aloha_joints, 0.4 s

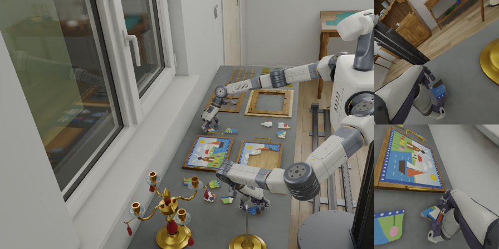R joints 60 35 -63 39 100 -53 -59, 696 -331 8, 0 0 -100, 69 72 0, 30, tips 16 16 107, 16 79 108, 6 44 74, -10 40 66, -22 39 60. L joints 65 42 -87 77 98 -101 -141, 462 281 15, 0 0 -100, 100 6 0, 36, tips 15 -12 112, 15 -82 112, 6 -43 74, -10 -40 66, -22 -39 60. Torso joints 664. Base. Camera 473 1370 1126, 17 -83 -53, -98 -15 -9
[1.130, 0.732, -1.516, 1.336, 1.706, -1.767, -2.466, 0.37, 0.015, -0.012, 0.112, 0.015, -0.082, 0.112, 0.006, -0.043, 0.074, -0.010, -0.040, 0.066, -0.022, -0.039, 0.060, 1.041, 0.608, -1.100, 0.689, 1.740, -0.921, -1.028, 0.32, 0.016, 0.016, 0.107, 0.016, 0.079, 0.108, 0.006, 0.044, 0.074, -0.010, 0.040, 0.066, -0.022, 0.039, 0.060, 0.664, 0.000, 0.000, 0.000]

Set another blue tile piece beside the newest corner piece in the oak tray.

[1.115, 0.727, -1.517, 1.322, 1.697, -1.751, -2.475, 0.38, 0.014, -0.011, 0.112, 0.015, -0.082, 0.112, 0.006, -0.043, 0.074, -0.010, -0.040, 0.066, -0.021, -0.039, 0.060, 1.037, 0.593, -1.097, 0.662, 1.740, -0.917, -1.045, 0.31, 0.016, 0.016, 0.107, 0.016, 0.079, 0.108, 0.006, 0.044, 0.074, -0.010, 0.040, 0.066, -0.022, 0.039, 0.060, 0.664, 0.000, 0.000, 0.000]
